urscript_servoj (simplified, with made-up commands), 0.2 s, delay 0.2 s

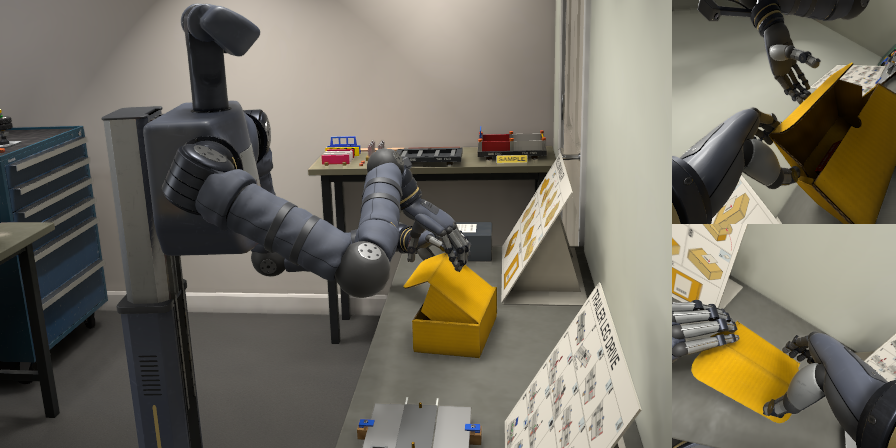R joints 61 17 -67 113 33 -109 87, 486 1 177, -5 11 -99, 98 -20 -7, 84, tips 15 -3 124, 21 96 125, 4 96 126, -13 97 122, -27 95 107. L joints 0 13 1 102 99 -50 -93, 530 119 118, 65 -56 -52, -17 55 -82, 53, tips 15 -13 124, 21 -80 126, 4 -81 125, -13 -81 122, -28 -83 109. Torso joints 712. Base. Camera 447 -1646 736, -9 96 -28, 100 8 -6
right: servoj([1.0671, 0.2905, -1.1620, 1.9767, 0.5812, -1.8974, 1.5209])
right: rq_move(31)
right: set_thumb([0.015, -0.003, 0.124])
right: set_index([0.021, 0.096, 0.125])
right: set_middle([0.004, 0.096, 0.126])
right: set_ring([-0.013, 0.097, 0.122])
right: set_little([-0.027, 0.095, 0.107])
left: servoj([-0.0003, 0.2313, 0.0149, 1.7836, 1.7317, -0.8645, -1.6243])
left: rq_move(116)
left: set_thumb([0.015, -0.013, 0.124])
left: set_index([0.021, -0.080, 0.126])
left: set_middle([0.004, -0.081, 0.125])
left: set_ring([-0.013, -0.081, 0.122])
left: set_little([-0.028, -0.083, 0.109])
set_torso([0.712])
set_base([0.000, 0.000, 0.0000])

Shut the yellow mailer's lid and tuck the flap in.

right: servoj([1.0282, 0.3005, -1.1509, 1.9183, 0.6165, -1.8388, 1.4793])
right: rq_move(47)
right: set_thumb([0.015, 0.004, 0.125])
right: set_index([0.021, 0.092, 0.126])
right: set_middle([0.004, 0.095, 0.126])
right: set_ring([-0.013, 0.095, 0.122])
right: set_little([-0.028, 0.096, 0.107])
left: rq_move(119)
left: set_index([0.020, -0.078, 0.125])
left: set_little([-0.028, -0.082, 0.109])
set_base([0.000, 0.000, 0.0003])
